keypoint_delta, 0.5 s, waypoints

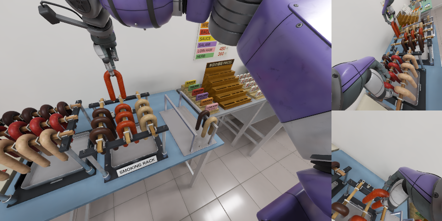R -202 152 409, 3 100 1, -38 0 93, 18, tips 15 30 124, 24 62 125, 6 62 125, -10 42 56. L -529 193 154, 0 100 0, -39 0 -92, 30, tips 15 -24 125, 24 -69 125, 6 -69 125, -10 -40 66. Base. Camera 1311, 0 65 76, 100 0 0

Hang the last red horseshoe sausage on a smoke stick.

R496564497501501521513500494t501509498i499494498m500496498r500500500 L500500500t500500500i500501500m500500500r500500500 B500500500
